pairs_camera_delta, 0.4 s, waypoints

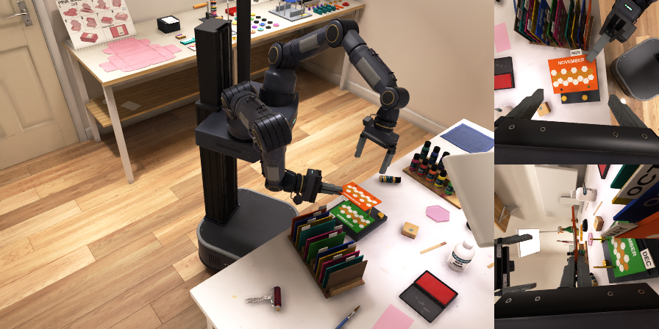R 318 91 1355, 98 17 0, -15 83 53, 3. L 412 -9 1308, -22 89 40, -45 -45 77, 110. Base. Camera 1826, 0 -77 -64

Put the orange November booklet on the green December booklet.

R: position x=+0 y=+23 z=+22 rotation rx=+0.8 ry=+0.8 rz=+0.3 grip=-3 | L: position x=+0 y=+0 z=+0 rotation rx=-0.1 ry=+0.0 rz=+0.0 | base forward=+0 left=+0 turn_left=+0.0
